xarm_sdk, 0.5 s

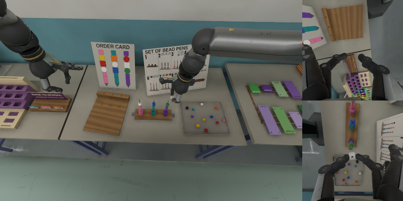R 485 -93 213, 2 16 -99, 99 14 4, 13, tips 0 -17 144, 23 90 138, 0 14 146, -23 90 138. L 446 377 333, 0 -1 -100, -95 30 0, 27, tips 0 23 144, 23 -100 131, 0 -22 146, -23 -102 129. Base. Head 2 59. Camera 123 4 765, 52 2 -86, 4 -100 0
right.set_servo_cartesian([484.6, -93.2, 212.7, 177.7, -8.7, 98.2])
right.set_gripper_position(89)
right.move_thumb(0.0, -16.7, 144.0)
right.move_index(23.0, 90.1, 137.8)
right.move_middle(0.0, 14.2, 145.9)
right.move_ring(-23.0, 90.4, 138.0)
left.set_servo_cartesian([446.0, 377.5, 333.3, -179.8, -0.4, -107.3])
left.set_gripper_position(183)
left.move_thumb(0.0, 23.1, 144.3)
left.move_index(23.0, -100.2, 131.4)
left.move_middle(0.0, -21.7, 146.3)
left.move_ring(-23.0, -102.4, 129.1)
base.move(0.0, 0.0, 0.0)
head.move(2.0, 58.6)

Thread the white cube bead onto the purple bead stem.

right.set_servo_cartesian([484.9, -86.5, 213.7, 177.8, -8.4, 98.3])
right.set_gripper_position(0)
right.move_thumb(0.0, -14.8, 143.5)
right.move_index(23.0, 90.2, 137.8)
right.move_middle(0.0, 11.2, 144.5)
right.move_ring(-23.0, 90.5, 137.9)
left.set_servo_cartesian([446.3, 376.8, 333.7, -179.8, -0.4, -107.3])
left.set_gripper_position(184)
left.move_thumb(0.0, 23.2, 144.3)
left.move_index(23.0, -102.6, 129.0)
left.move_ring(-23.0, -102.5, 129.1)
base.move(0.0, 0.1, 0.0)
